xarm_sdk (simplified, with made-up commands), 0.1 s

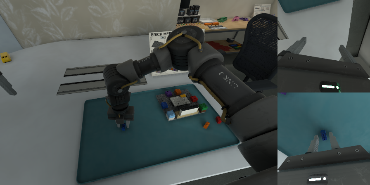R 472 -30 34, 0 0 -100, -31 -95 0, 34. L 450 321 307, 0 0 -100, -90 43 0, 110. Base. Camera 130 -20 581, 69 -18 -70, -25 -97 0
right.set_servo_cartesian([471.9, -30.0, 34.3, 179.8, -0.1, -18.0])
right.set_gripper_position(265)
left.set_servo_cartesian([450.2, 320.8, 306.6, -180.0, -0.1, -115.6])
left.set_gripper_position(850)
base.move(0.0, 0.0, 0.0)

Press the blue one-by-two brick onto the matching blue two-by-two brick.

right.set_servo_cartesian([472.1, -30.7, 26.3, 179.9, -0.2, -18.0])
left.set_servo_cartesian([449.7, 320.1, 306.8, -180.0, 0.0, -115.6])
